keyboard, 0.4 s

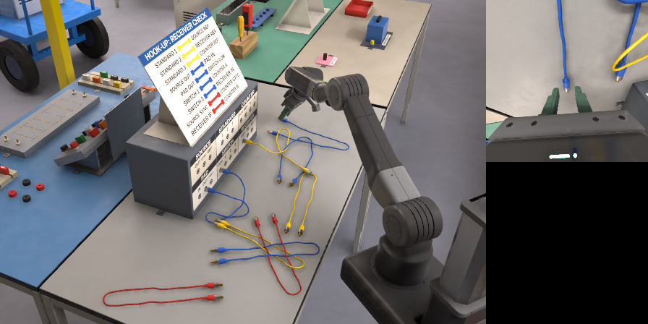R 172 1102 1794, -37 88 29, -62 0 -79, 30. Camera 1136, 0 60 80, 100 0 0

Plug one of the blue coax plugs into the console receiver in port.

> f16 x30
